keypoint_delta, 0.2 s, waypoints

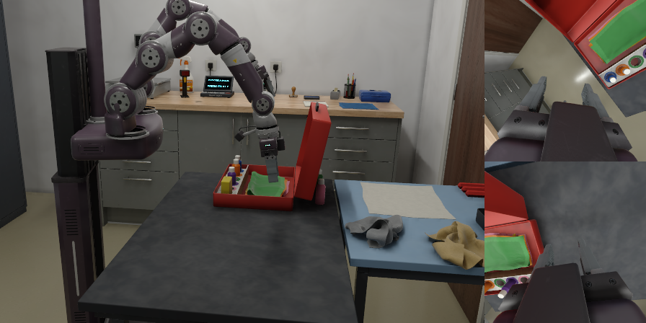R 102 431 1348, 16 99 -2, -11 0 -99, 50. L 91 270 1845, 42 91 4, -79 38 -49, 71. Base. Camera 586, 0 28 96, 100 -1 0

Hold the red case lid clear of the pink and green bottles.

R500500500 L511488473514495479505494507 B500500500
